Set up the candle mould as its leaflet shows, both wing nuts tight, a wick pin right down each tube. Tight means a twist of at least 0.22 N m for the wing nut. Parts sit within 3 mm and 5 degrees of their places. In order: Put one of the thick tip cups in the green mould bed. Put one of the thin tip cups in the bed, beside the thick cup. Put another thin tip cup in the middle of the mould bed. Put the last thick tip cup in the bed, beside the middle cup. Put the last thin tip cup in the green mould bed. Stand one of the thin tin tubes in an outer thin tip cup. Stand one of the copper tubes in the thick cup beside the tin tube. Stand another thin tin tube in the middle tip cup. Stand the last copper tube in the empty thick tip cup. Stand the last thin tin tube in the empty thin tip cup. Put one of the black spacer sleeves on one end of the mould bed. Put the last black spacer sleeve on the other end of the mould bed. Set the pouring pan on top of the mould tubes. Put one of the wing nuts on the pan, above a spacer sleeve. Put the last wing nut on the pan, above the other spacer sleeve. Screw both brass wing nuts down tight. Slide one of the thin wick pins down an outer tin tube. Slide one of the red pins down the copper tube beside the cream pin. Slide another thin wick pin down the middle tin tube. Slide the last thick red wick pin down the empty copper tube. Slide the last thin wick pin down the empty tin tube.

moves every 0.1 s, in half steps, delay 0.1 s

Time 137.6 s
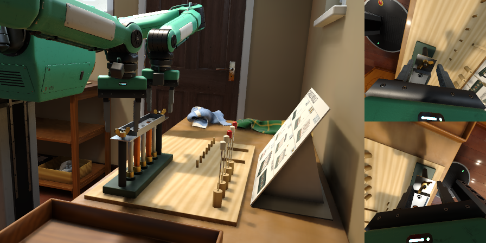C512 R466550447499600500411500455056e416479369 L484551511499600501600500510057e508470597

R498498501500378500500 L499498503500378500500
R499498503500380500500 L499498503500380500500e496482495
R499500503500378500500 L498498501500378500500
R498498501500388500460e502504499 L498498501500388500460
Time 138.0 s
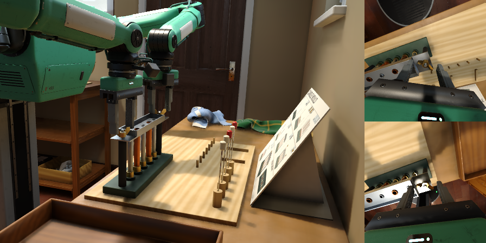C512 R466550447499600500480500402056e416480369 L485551511499600500554500584057e507467597

R498498501500430500460 L499500503500430500460
R499498503499476498472 L497500503500474500460
hold
R499498503500500500500 L498498501
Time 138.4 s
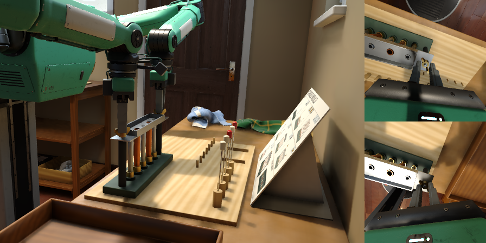C512 R466550447500600500522500402014e416480369 L485551511499600500513500599013e507466597

hold
hold
hold
L498498501
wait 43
R496498501500550500500 L498498501500550500500
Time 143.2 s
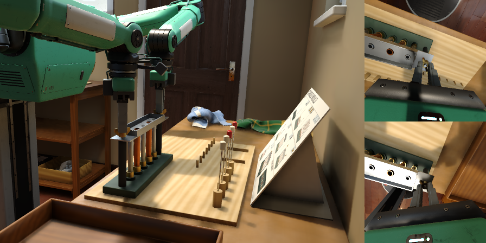C512 R466550447499600500522500402013e416480369 L484551511499600500514500599014e507466597

R496498501500600500500e500498500 L498498501500600500500
R496498501500620500500 L498498501499620498500
R498498501500620500500e503494503 L498498501499622498500e503512503
R498498501500620500500 L498498501500620500500
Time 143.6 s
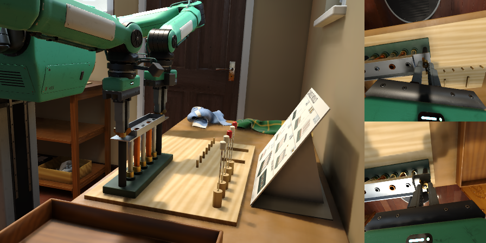C512 R466550447499600500455500411014e416479369 L484551511500600500574500567014e508469597

R498498501500620500500e503496503 L498498501500620500500
R498498501500622500500 L498498501500622500500e502510506
R498498501500620500500 L498498501500622500500
R498498501500620500500e503498501 L498498501500620500500
